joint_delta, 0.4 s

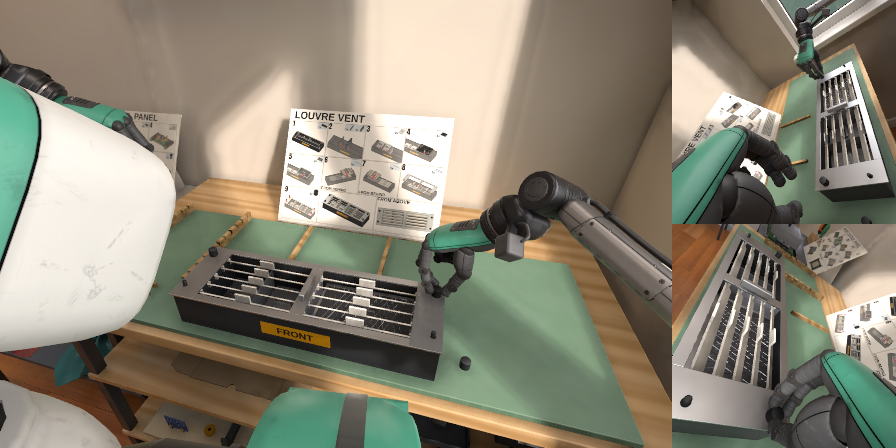R joints 95 84 -75 104 118 -69 -44, 485 -318 105, 2 4 -100, 48 88 4, 7, tips 15 35 124, 25 58 126, 6 57 125, -10 41 57, -22 41 52. L joints 106 61 -64 91 125 -81 -37, 515 201 266, 5 -20 -98, -26 94 -21, 20, tips 15 -29 125, 24 -64 126, 7 -65 126, -10 -40 66, -21 -39 59. Torso joints 178. Base. Camera 24 -216 499, 84 12 -52, 14 -99 -1

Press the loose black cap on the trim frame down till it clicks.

R502499502499500497501504t500498500i500503500m500503500r500500500l500500500 L499500500500500500499501t500500500i500499500m500499500r500500500l500500500 B500500500
